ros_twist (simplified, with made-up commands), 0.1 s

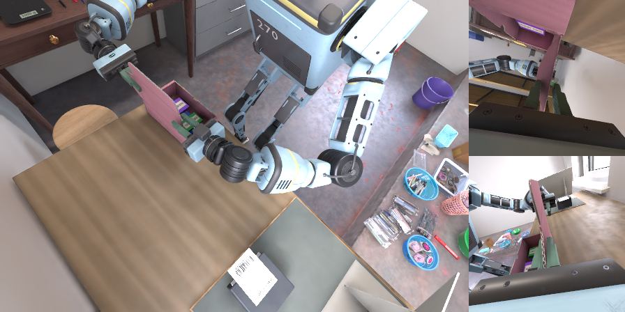R 552 -155 911, -8 98 -18, 99 7 -9, 3. L 539 19 911, 6 -98 -18, 99 7 -8, 23. Base. Camera 741 332 1448, -40 -23 -89, -71 69 15

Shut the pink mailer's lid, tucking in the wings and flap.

right_twist: {linear: {x: 0.000, y: 0.000, z: 0.000}, angular: {x: 0.00, y: 0.00, z: 0.00}}
right_gripper: {position: 0.000}
left_twist: {linear: {x: -0.002, y: -0.012, z: 0.000}, angular: {x: 0.00, y: 0.00, z: 0.00}}
left_gripper: {position: 0.000}
cmd_vel: {linear: {x: 0.000, y: 0.000}, angular: {z: 0.00}}
